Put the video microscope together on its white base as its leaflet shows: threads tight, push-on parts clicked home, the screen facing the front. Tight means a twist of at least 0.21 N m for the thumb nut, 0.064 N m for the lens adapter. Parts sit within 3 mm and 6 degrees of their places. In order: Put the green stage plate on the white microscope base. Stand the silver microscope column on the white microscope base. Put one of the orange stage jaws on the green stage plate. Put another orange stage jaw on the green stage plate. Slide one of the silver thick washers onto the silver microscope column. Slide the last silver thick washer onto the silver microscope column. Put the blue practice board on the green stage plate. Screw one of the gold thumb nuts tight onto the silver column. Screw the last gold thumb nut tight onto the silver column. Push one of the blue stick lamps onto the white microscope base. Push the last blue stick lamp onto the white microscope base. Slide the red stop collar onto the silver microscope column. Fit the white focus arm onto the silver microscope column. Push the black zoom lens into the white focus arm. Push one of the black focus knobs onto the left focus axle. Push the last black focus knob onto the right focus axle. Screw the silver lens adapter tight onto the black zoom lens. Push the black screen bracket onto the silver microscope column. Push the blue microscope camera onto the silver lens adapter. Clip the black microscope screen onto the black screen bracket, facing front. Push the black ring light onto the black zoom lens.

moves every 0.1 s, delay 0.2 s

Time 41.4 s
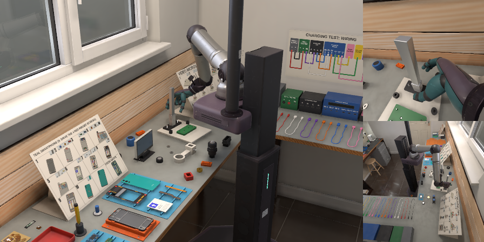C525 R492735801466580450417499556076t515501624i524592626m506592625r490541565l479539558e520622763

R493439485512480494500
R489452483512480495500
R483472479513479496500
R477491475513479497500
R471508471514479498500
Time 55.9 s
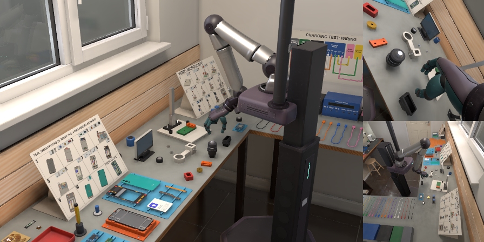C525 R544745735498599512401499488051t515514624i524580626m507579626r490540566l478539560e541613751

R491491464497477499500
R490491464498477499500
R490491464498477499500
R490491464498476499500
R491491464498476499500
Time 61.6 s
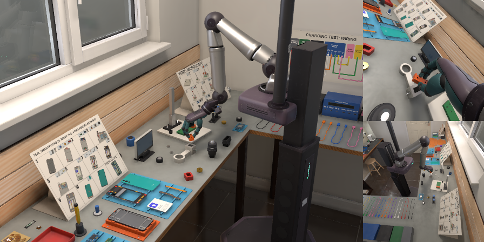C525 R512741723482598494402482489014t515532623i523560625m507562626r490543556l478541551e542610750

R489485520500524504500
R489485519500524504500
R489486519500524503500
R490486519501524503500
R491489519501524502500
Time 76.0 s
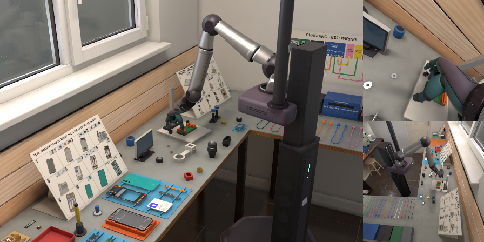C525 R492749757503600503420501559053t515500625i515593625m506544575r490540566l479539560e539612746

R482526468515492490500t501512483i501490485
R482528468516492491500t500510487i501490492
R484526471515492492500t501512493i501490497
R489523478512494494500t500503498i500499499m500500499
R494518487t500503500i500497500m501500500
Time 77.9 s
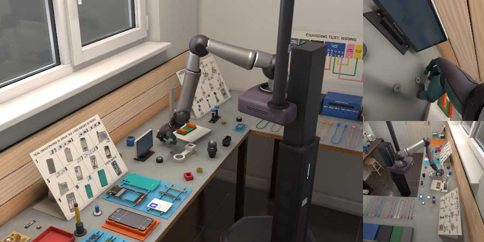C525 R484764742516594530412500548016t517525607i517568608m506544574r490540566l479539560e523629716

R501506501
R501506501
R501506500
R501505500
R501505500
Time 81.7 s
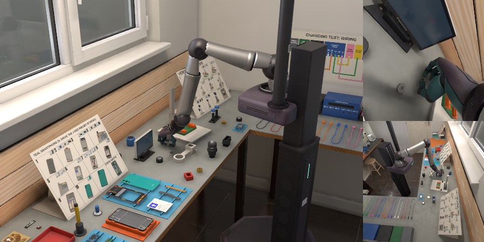C525 R484767743516594530412500547004t517532607i518559608m506544565r490541558l479541553e523631716

R496483554500487500500r500500502
R496483557500486500500l501500501
R496482558500485500500
R497484558500485500500
R497485558500486500500t500502499i501496498
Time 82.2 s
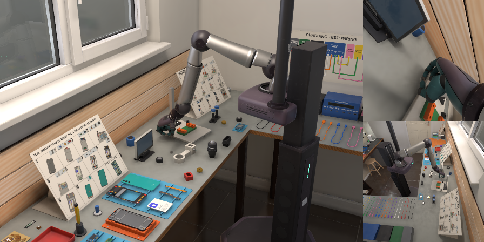C525 R481760765510594533405500530005t517532607i518559608m506544567r490541560l479541554e527626734

R501491554500489501500t500503498r500500499
R505499547499492501500i501495497m500500499l500500499
R506506533r500501498
R504509518m500501498l500500498
R502508506500499500500t500502499i501496498m500500499l500500499
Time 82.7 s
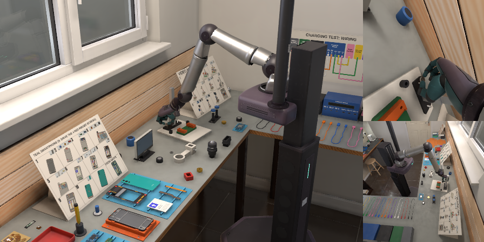C525 R481757786505594534401500515005t517532607i518559608m506544566r490542559l478541554e538626756

Rm500500501r500500501l500500501
hold
Rm500500502
Rr500499501l501500501
hold
hold
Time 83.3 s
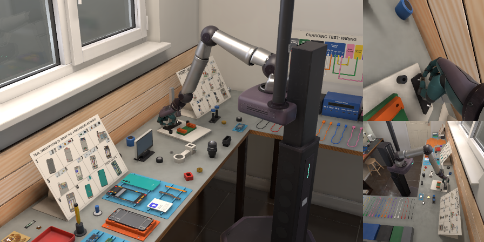C525 R481760788505594534401500514005t517532607i519559608m506544567r490541560l479540555e538628758

hold
R502500501
R502501501500500501500
R502502501
R501503500
R501503500
R501503500
R501503500
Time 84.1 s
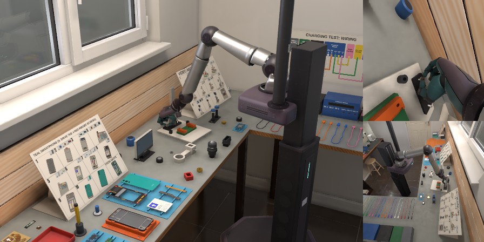C525 R481761788504594534401500514005t517532607i519559608m506544567r490541560l479540555e538629759

R501503500
R501504500
R501503500
R501503500
R501503500
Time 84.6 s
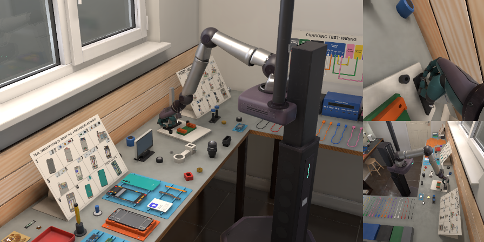C525 R481762788504594534401500514005t517532607i519559608m506544567r490541560l479540555e538631759

hold
hold
R501499500
hold
hold
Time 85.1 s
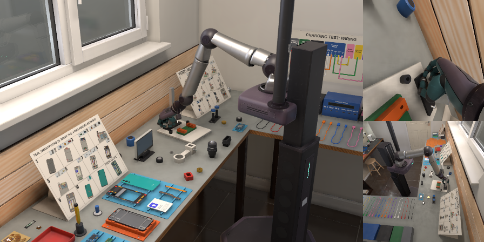C525 R481763788504594534401500514005t517532607i519559608m506544567r490541560l479540555e538632759

hold
hold
hold
R502499500t500501499i500497499
R502498500i500499500
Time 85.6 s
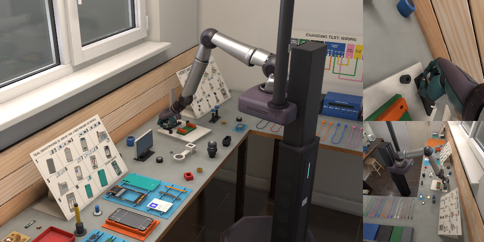C525 R481763788504594534401500514005t517532607i519559608m506544567r490541560l479540555e538632759

Rt500499500i500501500
R501497500t500497500i500503500
R501492499t500494500i500505499
R501487496499501500500t500493500i499509500m500500503r500500502l500500502
R502486480497501500500t500496500i499507500m500499505r500499503l500499503
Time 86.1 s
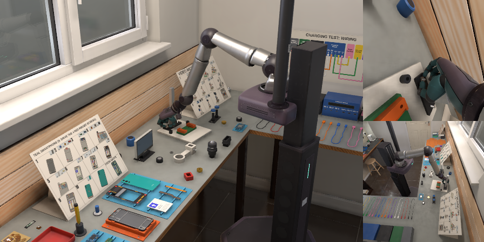C525 R481762788504594534401500514009t517529607i518562608m506544568r490541560l479540555e538631759

R504489462495502501500i499504500m500500505r500499504l500498503
R505494446493502501500m500500503l500499503
R506498439492502501500m500500502r500500502
R506501436492502501500
R507502436491502501500r500500501
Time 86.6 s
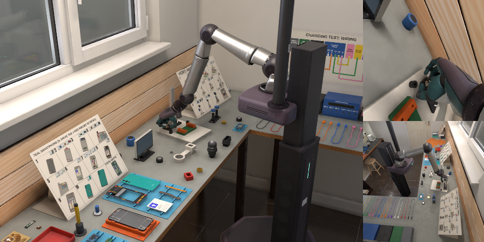C525 R482759772504596527401500517017t517525607i517569608m506544574r490540565l478539559e536625753

R508503436490503502500
R509503436489503502500
R510504436489503502500e495505494
R510504438488503502500e496508497
R510504445489503503500
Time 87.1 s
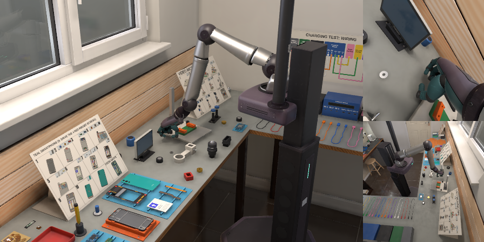C525 R485760744503599512402500520017t517525607i517569608m506543574r490540566l478539559e533624747

R509504453490503502500
R506507469493502502500
R504509484
R502508495
hold
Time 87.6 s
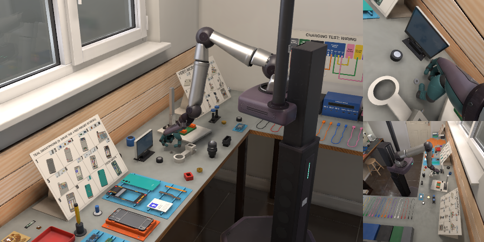C525 R488763726500600500403500524017t517525607i517569608m506543574r490540566l478539559e532628747

R501501500
hold
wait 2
R501502500
R501504500
R501505500
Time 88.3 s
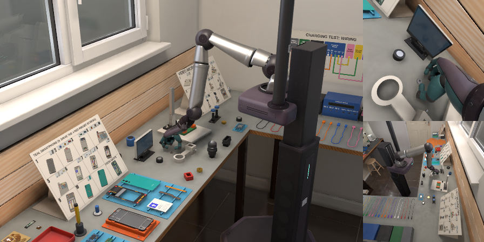C525 R488764725500600500403500524017t517525607i517569608m506543574r490540566l478539559e531630747

R501505500
R501506500
R501506501
R501506501
R502505500
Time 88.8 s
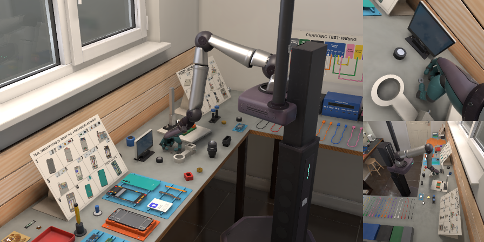C525 R488767725500600500403500524017t517525607i517569608m506543574r490540566l478539559e531632747

R502505500
R501505500
R501505500
R501505500
hold
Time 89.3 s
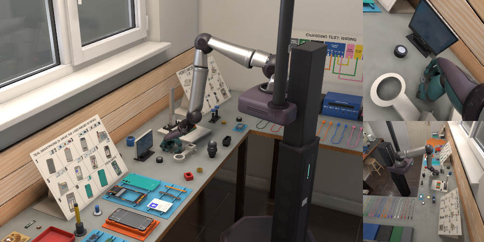C525 R488770726500600500403500524017t517525607i517569608m506543574r490540566l478539559e530635748

R501499500
hold
hold
Rt500500499
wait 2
Rt500503500i500497500
Rt500504500i500495500
Rt500504500
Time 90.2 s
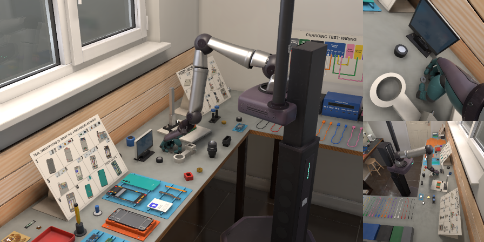C525 R488770726500600500403500524015t517525606i517568608m506543574r490540566l478539559e530635748

Rt500503500i501495500
Ri501495500
Rt500502500i500495500
Rt500503500i500495500
Ri500498500
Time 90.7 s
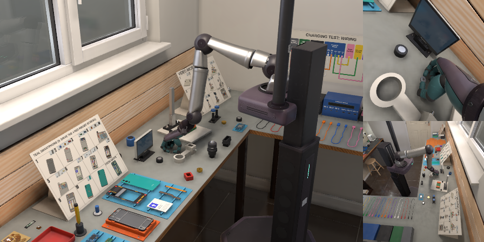C525 R488770726500600500403500524007t517530606i518560608m506543574r490540566l478539559e530635748

R502500500t500501500i500498499
Rt501502498i501497497m500500497r500500497l501500497
hold
Rt500504499i501494498m500500497r500500497
Rm500500497r500500497l501500498
R501500500t499503499i500495499m500500497l500500498
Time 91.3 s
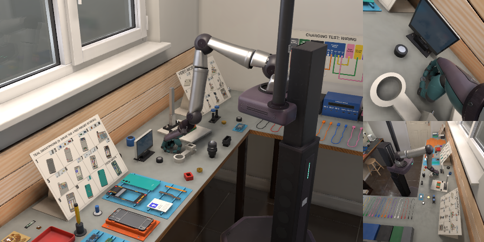C525 R488770726500600500403500524005t518532606i518560607m506543571r490540563l479539557e530635748

Rm500500497r500500497l500500498
R501501500i501495497m500500497r500501498l500501498
Rm500500497r500501498
Rm500501498l500501499
hold
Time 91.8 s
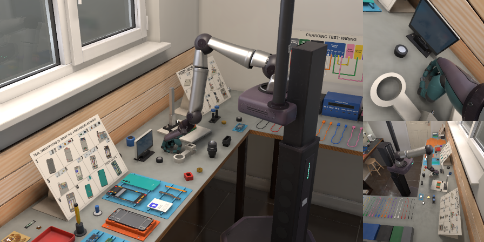C525 R488770726500600500403500524005t518532606i518560608m506544567r490540559l479540554e530635748

Ri501494498m500501499r499501499l500501499
hold
R501498501
R501493502
R502487510i501495498r500501499
R508483525t500501499i501496498m500500501r500501500
R515482540m500499502r500500501l500499501
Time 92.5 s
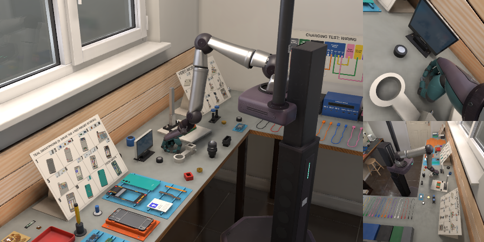C525 R488768727500600500403500524005t518532607i518560609m506545564r490542558l478541552e531633748

R523480549500501500500m500499503r500499502l501499502
R528478552t499501499
R531476552
R533475552
R533475551500501500500
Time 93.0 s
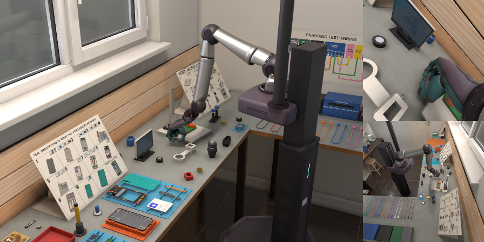C525 R497760746500600500403500525005t517532607i518560609m506544567r490541559l479540554e543624762

R533475551e552478535
R533476551e555480533
R533476552
R532477554
R526481556500501500500
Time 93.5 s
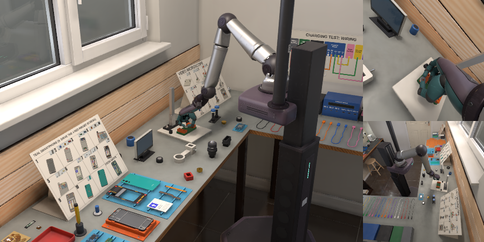C525 R510750768500600500403500525005t517532607i518560609m506544567r490541560l479540554e564615777

R517490559
R504501559
R490513556
R476520550500501500500
R464524541
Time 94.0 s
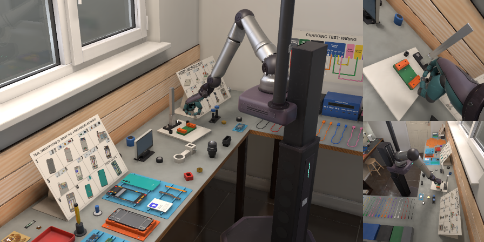C525 R515747792500600500403500526005t517532607i518560609m506544567r490541560l479540554e583617787

R458524531t500502499r500500501
R457522520t500502498i500495497
R463519511t500503498m500500499r500500499
R476516504i501495497r500501498l500501499
R489512501m500501498
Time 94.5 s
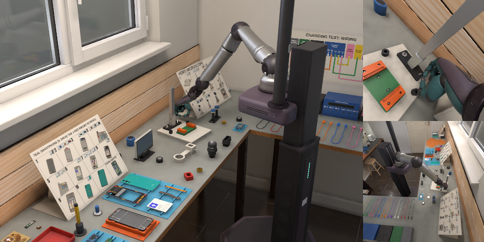C525 R499757805500600499404501527005t517532607i518560608m506544567r490541560l479540554e576633790

R497507500t500502498i501496498
Rm500500501
Rr500500501l500499501
Rt500501499r500499501
Rm500500501r500499501
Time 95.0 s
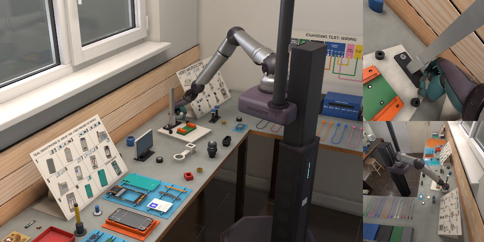C525 R495760806500600500404500527005t518532607i518560608m506544567r490542559l478541553e573636789

hold
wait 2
R499499500500501500500
R499500500
R499502500
R500503500
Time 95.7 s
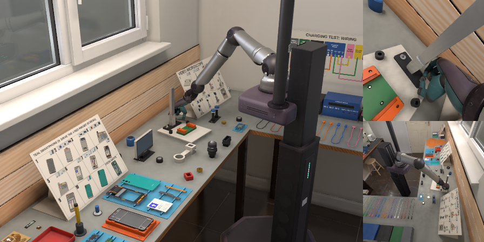C525 R495760806500600500404500527005t518532607i518560608m506544568r490541560l478540554e572636789

R500503500
R500503499
R501504499
R501504499
R501504499
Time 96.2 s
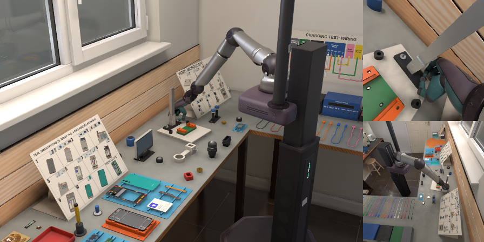C525 R495762806500600500404500528005t518531607i518559608m506544568r490541560l478540554e572638789

R501503500
R501503500
R500503500
hold
R501499500
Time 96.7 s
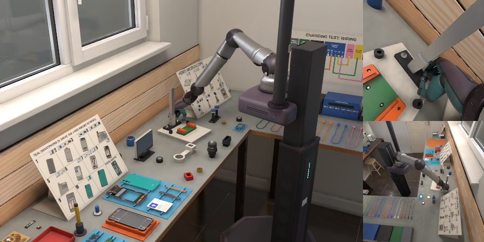C525 R495764806500600500404500528005t518532607i518559608m506544568r490541560l478540554e572639789

R501499499
hold
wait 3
Rr500500501
R500499500t500501499i500498499
R500498500t500499500i500501500r500500499
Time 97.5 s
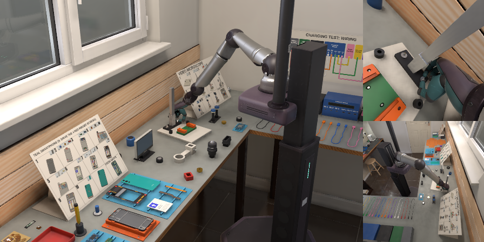C525 R495764806500600500404500528005t518532607i518559608m506544568r490541560l478540554e572639789

Rt500497501i500503500r500500499
R501496499t500495500i500505500
R502492499t500493501i499509500m500500502r500500502l500500502
R506486498t500496500m500499504r500500503l501499503
R522480496t499498499i499504499m500499505r500500503l501499504
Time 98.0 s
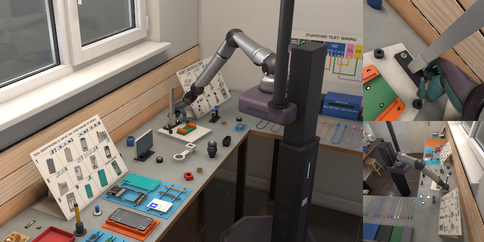C525 R495762806500600500404500528014t518526607i518565608m506544568r490541560l478540555e572638789

R540477492t499500499m500500504r500500502
R555478490r500500502l500500502
R563482488499501500500r500500502
R567488489499502500500
R569494490499503500500r500499501
